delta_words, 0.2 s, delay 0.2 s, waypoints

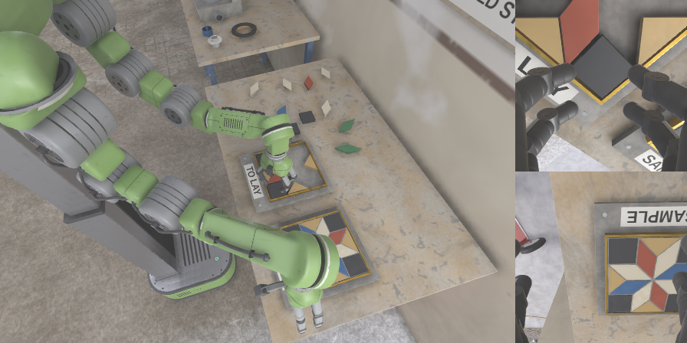R 47 675 118, 0 100 0, -28 0 96, 126, tips 18 -74 147, 18 74 147, -18 74 147, -18 -74 147. L 13 782 475, 0 100 0, 86 0 -51, 42, tips 19 29 147, 18 -29 147, -18 -28 147, -18 29 147. Base. Camera 867, -5 83 55, 100 6 0

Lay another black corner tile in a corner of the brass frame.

R left 3 up 2 tipaway 0i500500500m500500500r500500500 L left 1 up 2 tipaway 0 open 1t500500500i500500500m500500500r500500500 B518500500
